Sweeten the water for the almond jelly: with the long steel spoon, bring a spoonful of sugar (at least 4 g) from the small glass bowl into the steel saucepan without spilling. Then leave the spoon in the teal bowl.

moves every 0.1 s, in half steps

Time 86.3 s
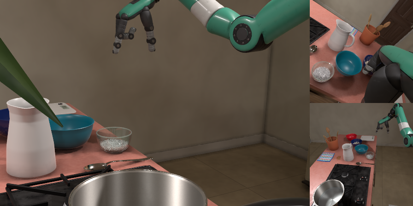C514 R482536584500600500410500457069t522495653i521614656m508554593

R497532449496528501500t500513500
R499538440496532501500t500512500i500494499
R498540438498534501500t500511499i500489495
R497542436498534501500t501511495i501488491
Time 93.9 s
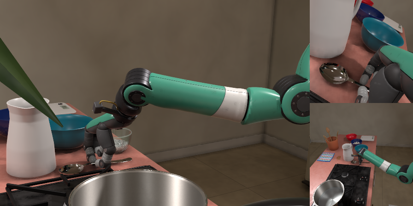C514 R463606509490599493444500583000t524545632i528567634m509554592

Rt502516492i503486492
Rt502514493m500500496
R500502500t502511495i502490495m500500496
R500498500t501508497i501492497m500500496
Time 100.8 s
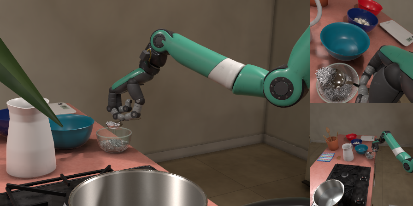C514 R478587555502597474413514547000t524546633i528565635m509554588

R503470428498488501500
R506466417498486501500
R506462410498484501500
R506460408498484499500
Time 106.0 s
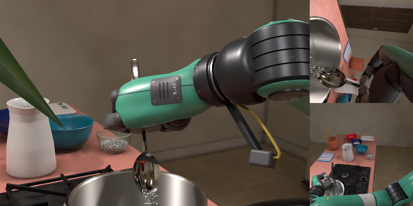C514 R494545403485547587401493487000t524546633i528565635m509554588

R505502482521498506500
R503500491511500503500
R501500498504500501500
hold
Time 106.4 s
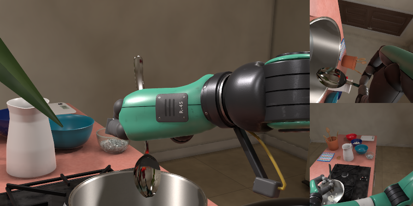C514 R495545401484537591401492486000t524546633i528565635m509554588

hold
hold
hold
hold
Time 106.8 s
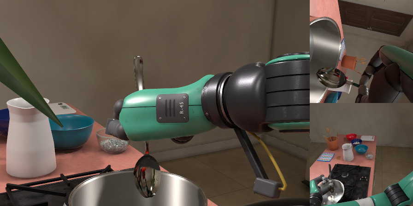C514 R495545401484537591401492486000t524546633i528565635m509554588

R497488511493500498500
R492474523488500495500
R487458539479500494500
R481448554473500494500
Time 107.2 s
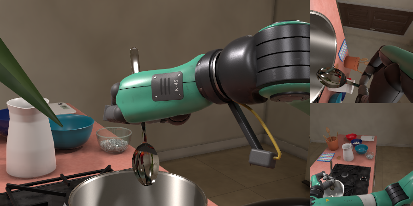C514 R493541406485546588401494486000t524546633i528565635m509554588

R473452575472502492500
R468468589477504492500
R464488596482504495500
R465502598487506498500
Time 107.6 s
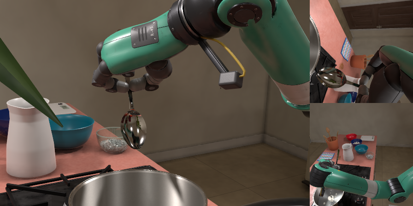C514 R486534424489562578401497488000t524546633i528565635m509554588

R465508598489506497500
R464508596489506499500
R465510598489504499500
R465510598489504497500
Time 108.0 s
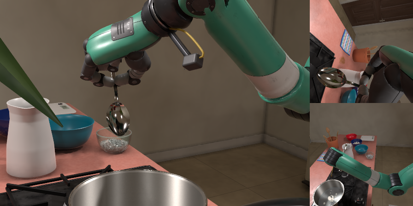C514 R479537445493569572400497493000t524546633i528565635m509554588

R465510598489506497500
R465510598489506499500
R465510598489504499500
R465510598489504499500
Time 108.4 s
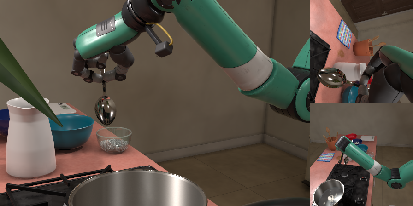C514 R471539467497575566400499497000t524546633i528565635m509554588

R467510598489504499500
R467510598489504499500
R465512598489504497500
R465512598489504497500
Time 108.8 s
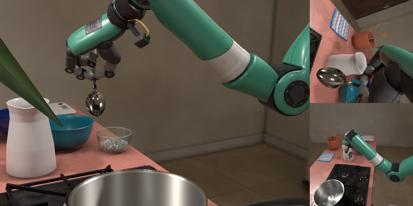C514 R463542489501580559400501500000t524546633i528565635m509554588

R465514598489504499500
R464516596489504499500
R464518596489504499500
R466522596489504499500
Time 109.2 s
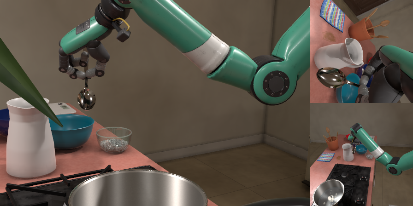C514 R456546510505585552400503504000t524546633i528565635m509554588

R466524596490504501500
R466526594490504501500
R465530592492504500500
R465534592492504500500
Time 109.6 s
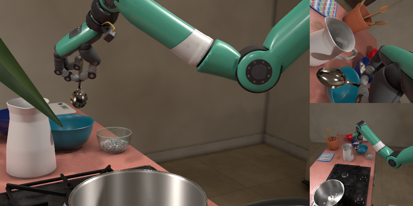C514 R448553531508589546400505507000t524547633i528565635m509554588

R465536590492504502500
R465538590494502502500
R464540588494502502500
R463540586494504502500
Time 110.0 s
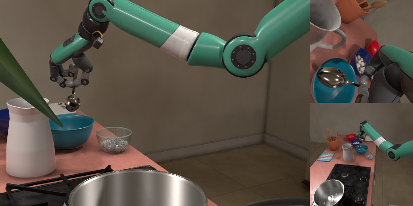C514 R440561551509591540401506510000t524547633i528565635m509554588

R468538581494504502500
R473532569494502502500
R478522551
R485514532499500502500
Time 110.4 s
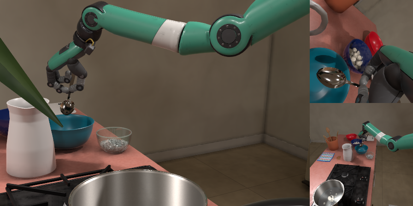C514 R434569566511593536401507512000t524547633i528565635m509554588

R492508515
hold
hold
hold
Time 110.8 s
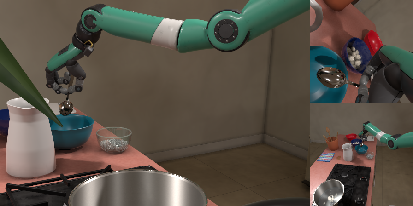C514 R433570568510593536401506512000t524547633i528565635m509554588

hold
hold
R499512496
R500526494502502499500
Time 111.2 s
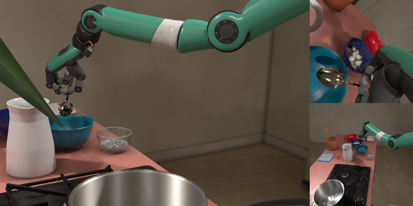C514 R433571568510593536401506512000t524547633i528565635m509554588

R501544489505502496500
R500556487507502496500
R500560485507504496500
R500556485505504496500
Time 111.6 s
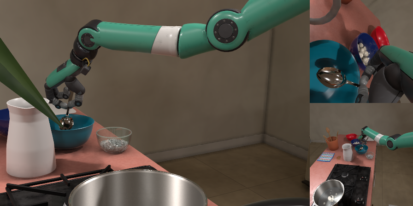C514 R433582566514591540402508515000t524547633i528565635m509554588

R499544490
R501530496
R501520496
R499516496
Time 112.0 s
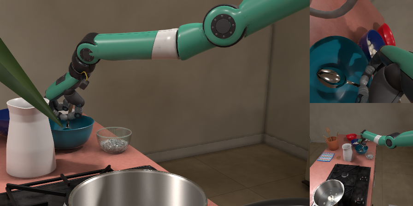C514 R434590564515590541402509516000t524547633i528565635m509554588

R499508498
R500502500
hold
hold
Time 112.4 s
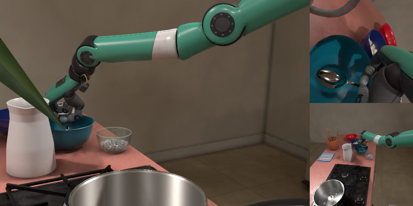C514 R433591564515590541402509516000t524547633i528565635m509554588

Rt501502499
Rt500501500i500499500
Rt500499500i500501500
Rt500498500i500502500
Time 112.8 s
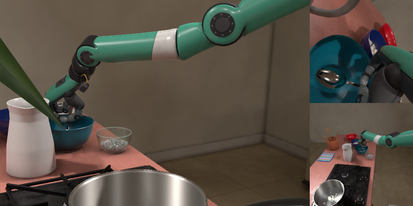C514 R433591564515590541402509516000t524546633i528565635m509554588

Rt500498500i500503500
Rt500497500
Rt500494500i499507500m500500501
Rt500489500i498512500m500500503
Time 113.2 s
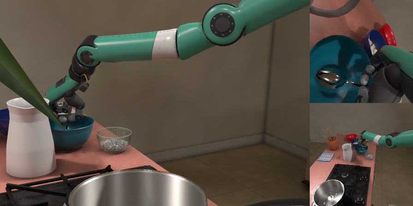C514 R433591564515590541402509516000t524543633i528569635m509554588

Rt500492501i498512500m500500504
Rt500496500i499507500
Rm500500502
Ri500501500
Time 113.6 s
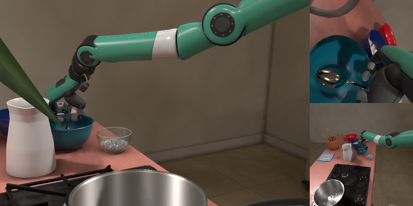C514 R433591564515590541402509516011t524535633i526581635m509554592

R500498500
R500486500
R500470500t501499500i500502500
R504446499
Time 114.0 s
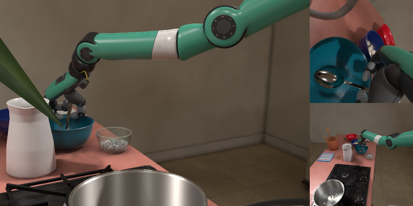C514 R433588564515590541402509516012t524535633i526582635m509554592

R511426495t500497500i499502500
R528418489t500492501i499507500
R543416483t500497500i500502500
R549422481t500494500i499506499
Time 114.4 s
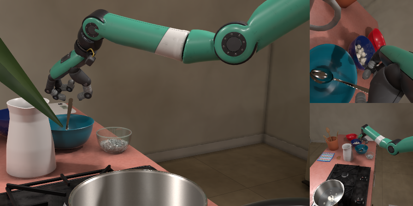C514 R439571562514590541402508515020t524529634i525587635m509554592

R547432482t500498500i500502500
R536452487t499493503i498508503
R522468491t496490512i498508510
R511484495t497491511
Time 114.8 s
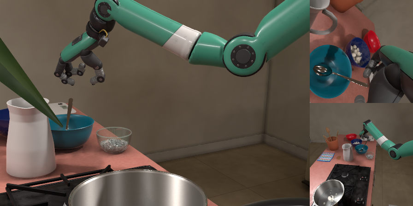C514 R447559559514590541402508515031t523522638i524594640m509554592

Rt496495507i498505507
Rt499499501
hold
Rt501499500
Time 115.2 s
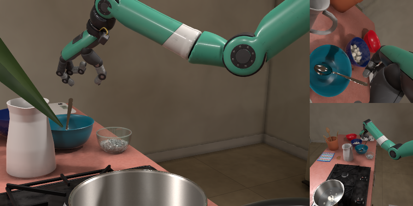C514 R447559558515590541402509516038t520518645i522599647m509554592

Rt502499500
hold
hold
hold
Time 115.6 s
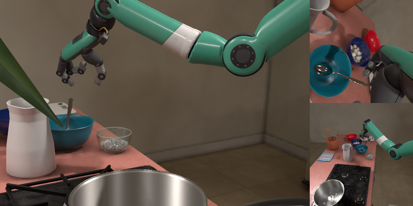C514 R447559558515590541402509516039t522517645i522599647m509554592

hold
hold
hold
hold
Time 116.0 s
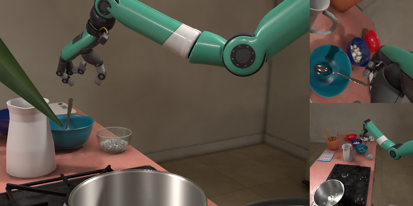C514 R447559558515590541402509516039t522517645i522599647m509554592

hold
hold
hold
hold
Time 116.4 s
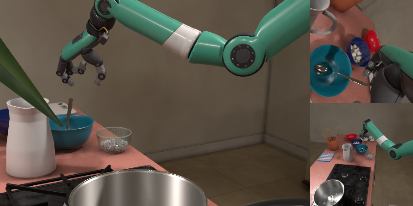C514 R447559558515590541402509516039t522517645i522599647m509554592

done
